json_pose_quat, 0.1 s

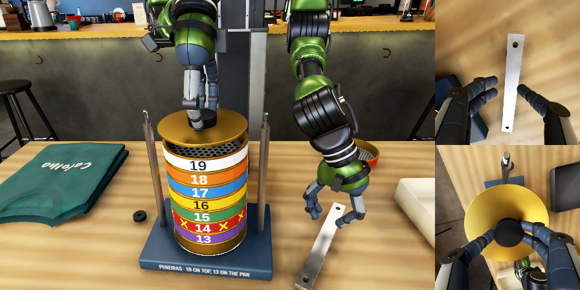R 594 -3 304, -5 1 -100, -100 6 5, 40, tips 0 -28 144, 12 29 146, -12 29 147. L 547 247 58, -9 -5 -99, 48 87 -9, 32, tips 0 25 146, 12 -25 146, -12 -24 147. Base. Camera 1022 82 485, -87 -12 -48, -12 99 -3
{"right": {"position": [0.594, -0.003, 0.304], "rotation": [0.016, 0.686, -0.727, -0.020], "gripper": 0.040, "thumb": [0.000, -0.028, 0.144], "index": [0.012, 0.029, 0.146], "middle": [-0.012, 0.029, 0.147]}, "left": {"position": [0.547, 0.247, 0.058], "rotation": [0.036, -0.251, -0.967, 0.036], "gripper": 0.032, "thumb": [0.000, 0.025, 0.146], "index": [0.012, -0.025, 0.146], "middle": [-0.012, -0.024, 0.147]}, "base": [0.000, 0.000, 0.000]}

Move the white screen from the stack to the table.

{"right": {"position": [0.649, -0.032, 0.319], "rotation": [0.016, 0.670, -0.742, -0.021], "gripper": 0.025, "thumb": [0.000, 0.006, 0.128], "index": [0.012, 0.000, 0.136], "middle": [-0.012, -0.001, 0.135]}, "left": {"position": [0.538, 0.215, 0.106], "rotation": [0.028, -0.317, -0.948, 0.016], "gripper": 0.021, "thumb": [0.000, 0.014, 0.142], "index": [0.012, -0.017, 0.145], "middle": [-0.012, -0.016, 0.144]}}
